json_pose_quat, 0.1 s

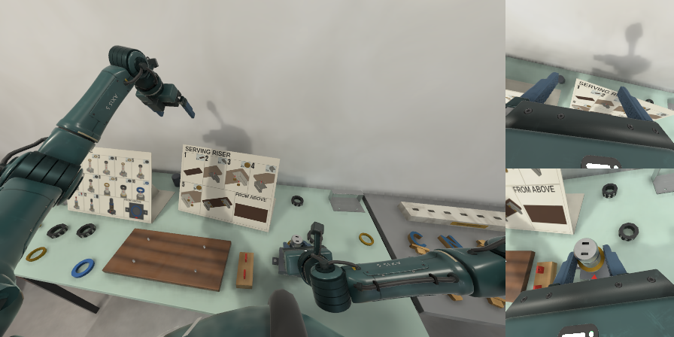R 399 -76 902, 71 16 -68, 22 -97 1, 49. L 665 373 1195, 61 0 -79, 0 -100 0, 110. Base. Camera 115 13 1402, 79 12 -60, 15 -99 0
{"right": {"position": [0.399, -0.076, 0.902], "rotation": [0.040, -0.912, -0.105, -0.396], "gripper": 0.049}, "left": {"position": [0.665, 0.373, 1.195], "rotation": [0.000, 0.946, 0.002, 0.323], "gripper": 0.110}, "base": [0.000, 0.000, 0.000]}

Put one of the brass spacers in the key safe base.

{"right": {"position": [0.398, -0.075, 0.860], "rotation": [0.041, -0.911, -0.107, -0.396], "gripper": 0.039}}
